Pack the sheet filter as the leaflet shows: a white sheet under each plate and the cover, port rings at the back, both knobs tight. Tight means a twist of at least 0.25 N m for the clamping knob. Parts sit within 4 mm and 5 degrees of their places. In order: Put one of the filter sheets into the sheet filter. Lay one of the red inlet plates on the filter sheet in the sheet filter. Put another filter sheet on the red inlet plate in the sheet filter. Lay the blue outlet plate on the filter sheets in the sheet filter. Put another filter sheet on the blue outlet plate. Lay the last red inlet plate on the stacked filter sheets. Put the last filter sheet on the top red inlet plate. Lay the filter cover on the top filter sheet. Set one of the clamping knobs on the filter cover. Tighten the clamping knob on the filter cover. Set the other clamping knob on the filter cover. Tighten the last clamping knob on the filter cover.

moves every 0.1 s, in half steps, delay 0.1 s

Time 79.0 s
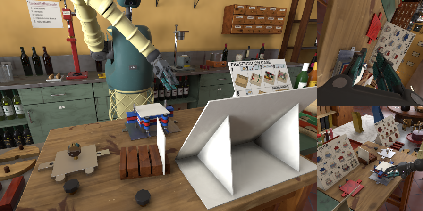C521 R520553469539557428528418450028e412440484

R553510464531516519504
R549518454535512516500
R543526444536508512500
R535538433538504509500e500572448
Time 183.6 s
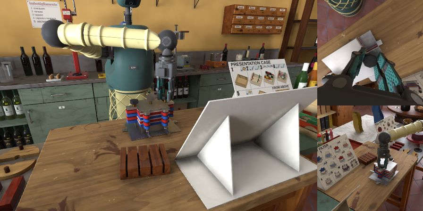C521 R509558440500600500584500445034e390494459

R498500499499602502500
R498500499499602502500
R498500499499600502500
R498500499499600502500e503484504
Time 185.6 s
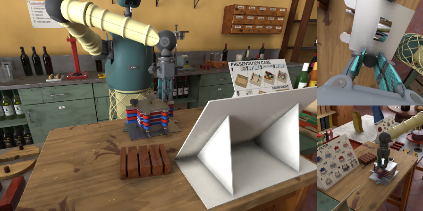C521 R509558440502600500472501596034e395468467

hold
hold
R496498498501492503512
R498498499501480503500
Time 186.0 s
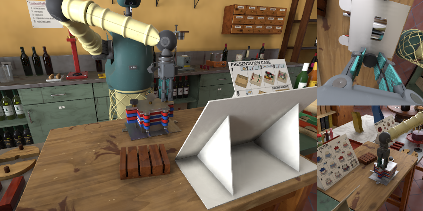C521 R509558440501600499476501597034e396467467

R498498499501446503500
R500500500502412501500
R502500501502398501500
R502500501502394501500
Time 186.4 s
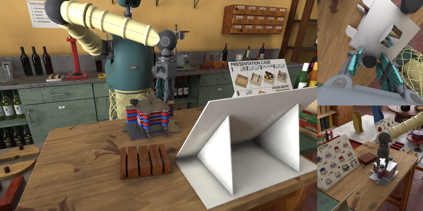C521 R508558440500600500434500575047e395470466

R502500501500394500500e490538485
R500500500500394500500
R499502502502396501500
R502500501503396499500
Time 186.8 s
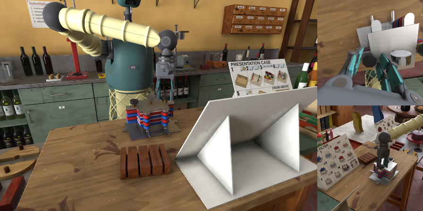C521 R508558440500600500400500505047e393477463

R502500501501394498500
R500498500500394500500
R499500502500396500500
R502500501502396501500e495530493
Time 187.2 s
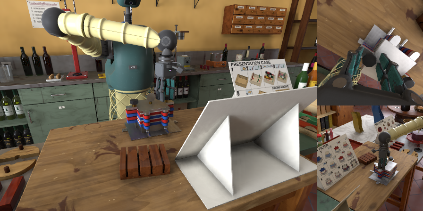C521 R508558440500600500427500432047e392483461

R502500501502396501500
R500500500500398500500
R500500500500398500500
R502500501503398499500
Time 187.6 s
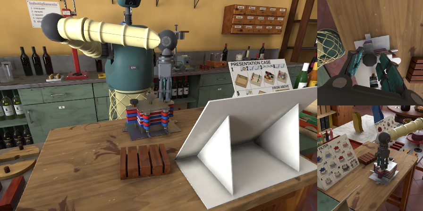C521 R508558440500600500496500400047e391488460

R502500501502400501500
R500500500500400500500e496522495
R499498502500400500500
R500500500502400501500
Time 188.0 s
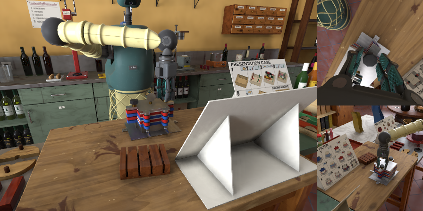C521 R509558440500600500566500425047e390492459

R502500501502400501500
R502502501500400500500
R500500500501400498500e497520496
R500498500503400499500
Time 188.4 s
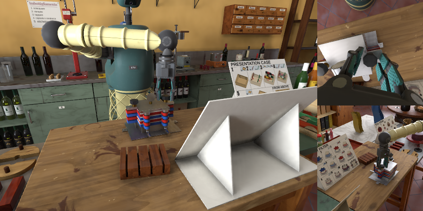C521 R509558440500600500600500491047e390495458

R500500500502400501500
R502500501500400500500
R501500503500400500500e499518497
R499500502500406500500
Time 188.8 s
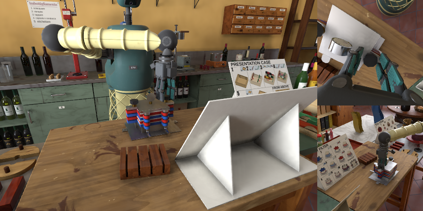C521 R509558440500600500578500562047e390499458

R500502500500442500500
R501498498500480500500
R502498501
hold
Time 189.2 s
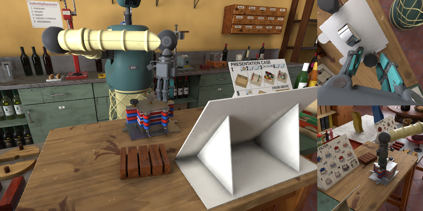C521 R509558440500600500552500586047e390501458

hold
hold
R500500500500474500500
R500500500500450500460
R498500499500462500460
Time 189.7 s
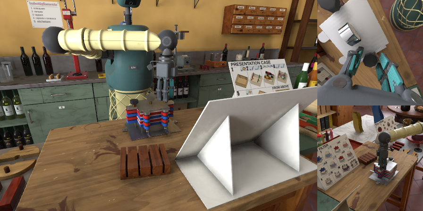C521 R509558440500600500545500589047e390501458

R497500501500494500460
R498500499500542500490
R498500499500580500490e497494501
R498500499499598502490
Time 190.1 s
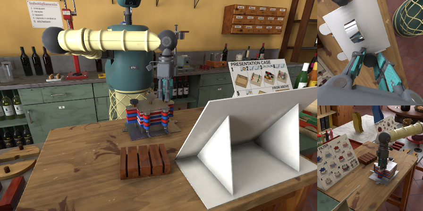C521 R509558440500600500542500591033e390501458

R498500499499604502500
R498500499497604501500e499490502
R498500499497602501500
R498500499499602502500
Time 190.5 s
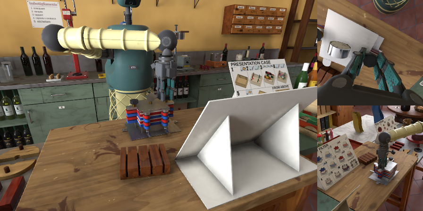C521 R509558440501600500592499539033e389499458

R496500498499604502500
R496500498499604502500
R496500498498604504500e501486503
R496500498498602504500
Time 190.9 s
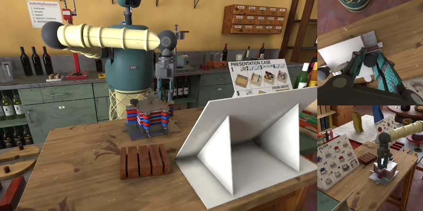C521 R509558440501600501594499465033e389495458

R496500498498602504500
R496500498498604504500
R496500498498604504500
R496500498499604502500
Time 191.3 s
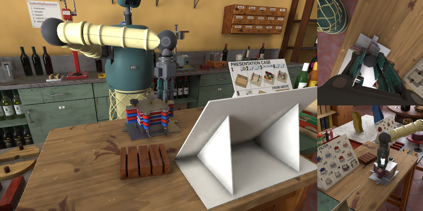C521 R509558440501600500543500410033e390492459

R496500498499604502500e504480505
R496500498499602502500
R496500498501604503500
R496500498501606503500e506478505
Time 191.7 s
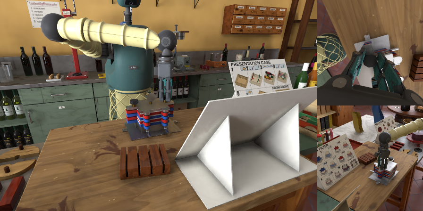C521 R509558440501600500470500405032e390488460

R496498498501608503500
R496498498501608503500
R496498498501608503500e508476506
R496498498499608502500
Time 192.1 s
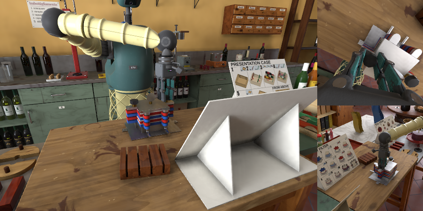C521 R509558440501600500411501455032e391482462

R496498498499608502500
R496498498501608503500
R496498498501608503500e509474509
R496498498499608502500
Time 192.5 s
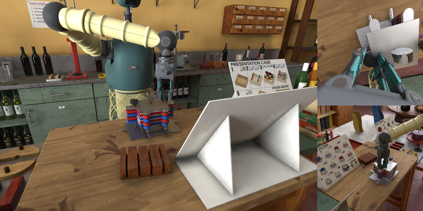C521 R509558440501600500405501532032e393476463

R495498497499604502500
R495498497501568503500
R496498498501526503500
hold
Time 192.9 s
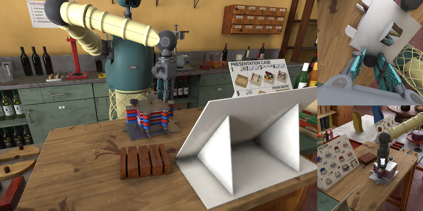C521 R509558440501600500446501584032e394471465

hold
R496498498501496503514
R496498498501484503500
R496498498501450503500
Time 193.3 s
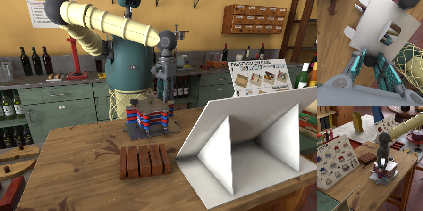C521 R509558440501600500446501584032e395471465

R500500500502416501500
R502502501502400501500
R499500502500398500500e490534488
R499500502500398500500
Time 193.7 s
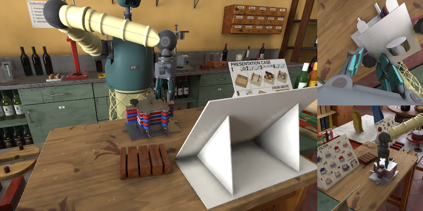C521 R508558439500600500410500544047e393475464

R500500500500398500500
R503500499500398500500
R502500501502398501500
R499500502502398501500
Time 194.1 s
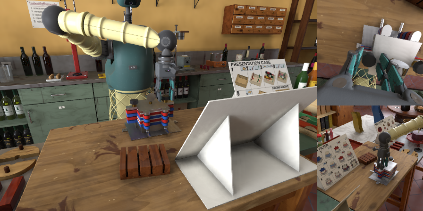C521 R508558440500600500405500469047e392481462

R500500500503398499500e493530492
R502500501501396498500
R502500501500396500500
R499500502500398500500
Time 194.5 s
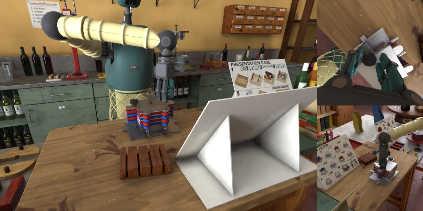C521 R508558440500600500454500411047e391487460

R502498501502398501500
R500500500502398501500e498526495
R500502500500398500500
R500500500501398498500
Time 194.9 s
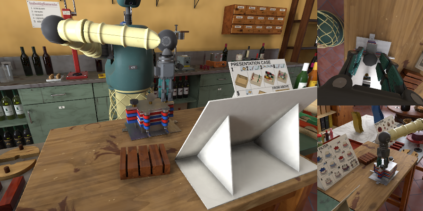C521 R508558440500600500529500404047e390491459

R500498500500398500500
R502500501500398500500
R502500501502398501500e502518496
R500500500502398501500
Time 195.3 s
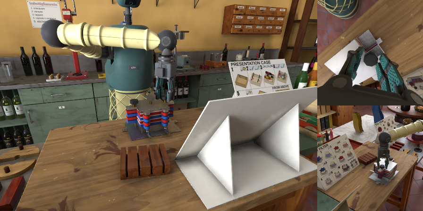C521 R508558440500600500588499452047e390495459

R500500500500398500500
R499500502500398500500
R501500503500404500500e499518497
R502500501500440500500
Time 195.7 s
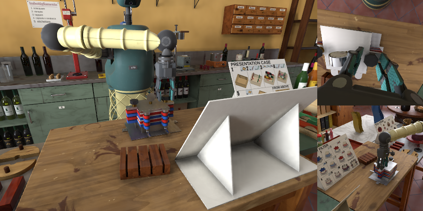C521 R508558440500600500596500527047e389498458

hold
hold
hold
R502502501500494500460
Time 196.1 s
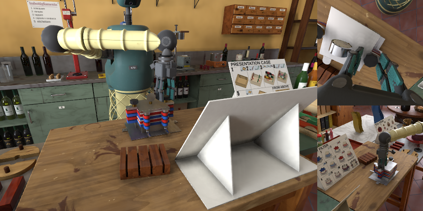C521 R508558440500600500586500552047e389500458

R502502501500496500460
R502502501500534500460
R500500500500578500490
R500500500500598500490
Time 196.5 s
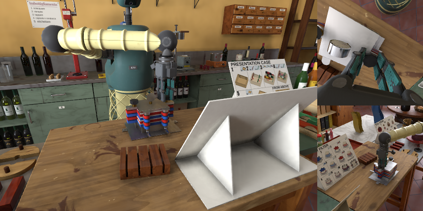C521 R509558440500600500590500545033e390499458

R500500500499600502490e499490502
R500500500499600502500
R500500500499600502500
R500500500499600502500
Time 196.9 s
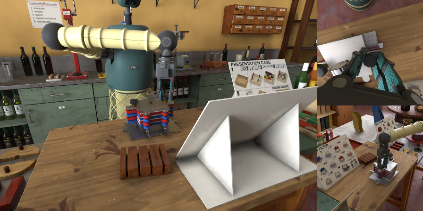C521 R509559440500600500596500472033e390497458

R498500499499600502500
R498500499499600502500e501486503
R498500499499600502500
R498500499499602502500
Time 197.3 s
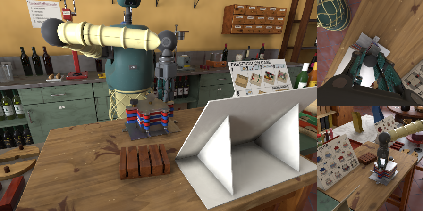C521 R509559440501600500551500414033e390493459

R498500499499602502500
R498500499498600504500e504482505
R498500499498600504500
R498500499499600502500
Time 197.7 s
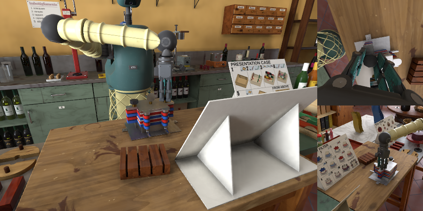C521 R509559440501600500477501403033e390489460

R498500499499600502500
R498500499498600504500
R498500499498598504500e508476506
R498500499498590504500
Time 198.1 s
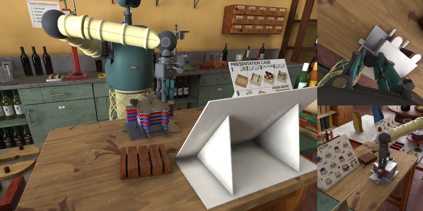C521 R509559440501600500417501445033e391484461

R498500499498578504500
R498500499498564504500
R498500499498550504500
R498500499500528504500
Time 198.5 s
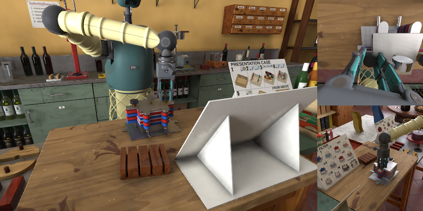C521 R509559440501600500400501501033e392480462

hold
hold
R498500499500544504500
R498500499500584504500e510480507
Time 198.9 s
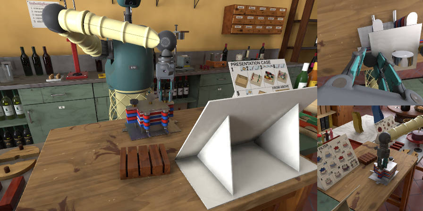C521 R509559440501600500401501513033e392479463

R498500499500564504500
R498498499500524504500
hold
hold
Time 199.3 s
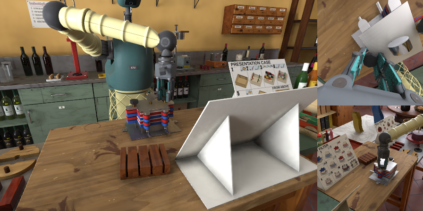C521 R509559440501600500415501552033e393476463

R498498499500544504500
R498498499500584504500
R498498499501564503500
R498498499501524503500
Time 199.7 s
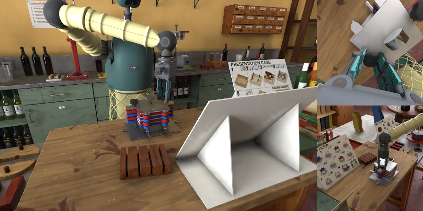C521 R509559440501600500435501576033e394473465

hold
R498498499501502503500
hold
R498498499501506503500
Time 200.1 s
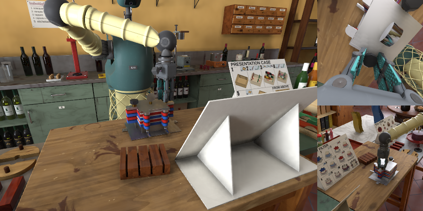C521 R509559440501600500443501582033e394472465

R498498499501540503500
R498498499501578503500e511478508
R498498499501566503500
R498498499501528503500
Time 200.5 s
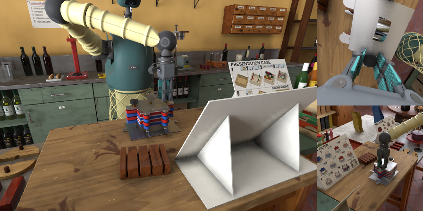C521 R509559440501600499475501597032e395470466

hold
hold
R498498499501496503514
R498498499501484503500
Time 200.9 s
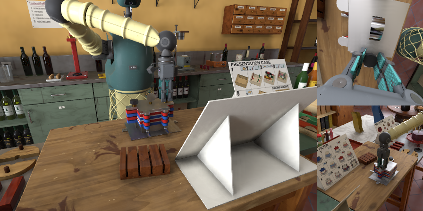C521 R509559440501600499480501598033e395469466

R498500499501450503500
R500500500502416501500
R502500501502400501500
R502500501500398500500
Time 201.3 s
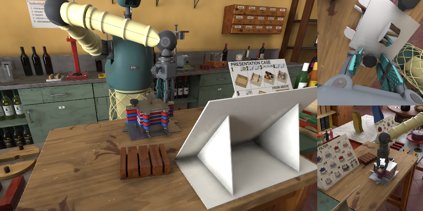C521 R508558440500600500439500579047e395472465

R501500503500398500500e490534488
R501500503502398501500
R500500500502398501500
R501500498501400498500
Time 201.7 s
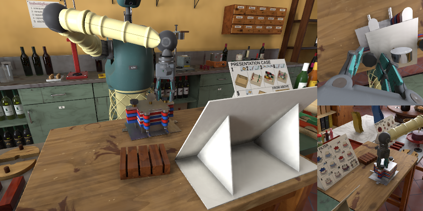C521 R509558440500600500401500514047e393478463

R500500500501400498500
R499500502500398500500
R502502501500398500500e497528492
R504500502502398501500
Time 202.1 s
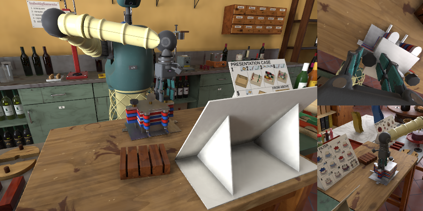C521 R508559440500600500419500441047e391483461

R500500500502398501500
R500500500500398500500
R499498502500398500500e494524495
R501498503500406500500
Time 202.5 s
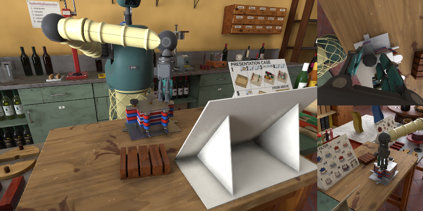C521 R508559440500600500483500401047e391488460

R500502500502442501500
R500500500502480501500
hold
R502500501
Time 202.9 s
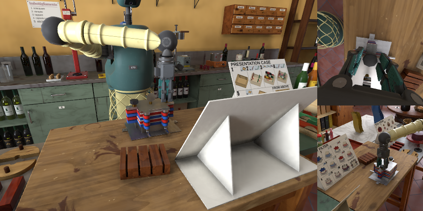C521 R508559440500600500519500402047e390491459

hold
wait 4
R502502501500494500460
R502502501500492500460
R501502503498518499460
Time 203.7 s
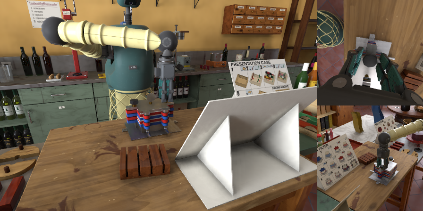C521 R509559440500600500521500402043e391492459

R499500502498546499465
R500500500500560500500
R500500500500562500500
R500500500500540500500
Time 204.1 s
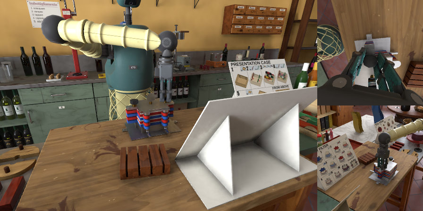C521 R509559440500600500489500401032e391490460

R500500500500516500500
hold
hold
hold
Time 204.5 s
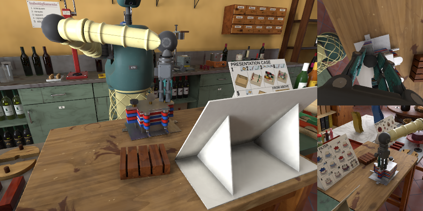C521 R509559440500600500479500402032e391489460

hold
R500500500500548500500e502496501
R500500500499586502500
R500500500499568502500
R500500500499532502500
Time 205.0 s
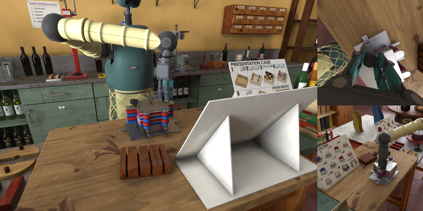C521 R509559440500600500451500413032e391488460

hold
hold
R500500500500508500518
hold
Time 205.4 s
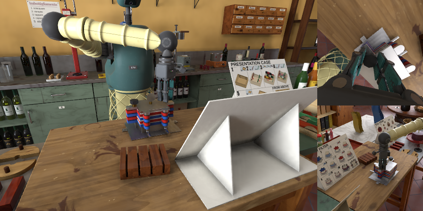C521 R509559440500600500442500418032e391487460

hold
hold
R501496503
R501482503
